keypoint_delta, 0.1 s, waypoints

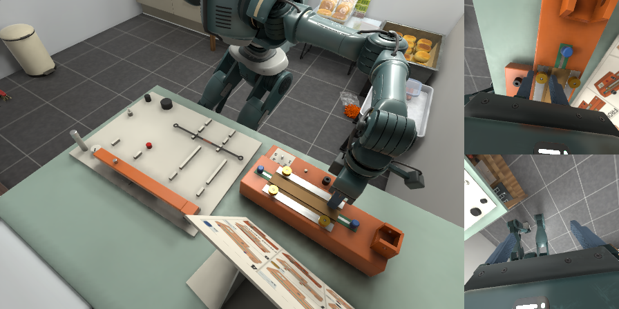R -372 293 911, 0 100 0, -64 0 77, 110. L 246 479 259, 0 100 0, -64 0 -77, 32. Base. Camera 561, 2 79 62, 100 -2 0

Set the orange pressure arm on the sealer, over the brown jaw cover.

L481469502506499495493499505 B500500500
